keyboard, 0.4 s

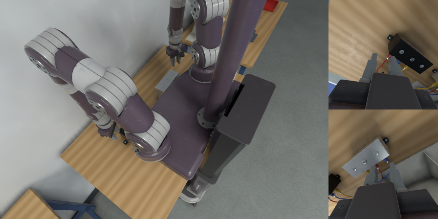R 19 767 780, 0 100 0, 86 0 51, 30. L -285 767 329, 1 100 -1, 15 1 99, 30. Base. Camera 968, -6 86 51, 100 6 0

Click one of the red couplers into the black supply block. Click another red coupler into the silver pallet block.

L> a1 f1
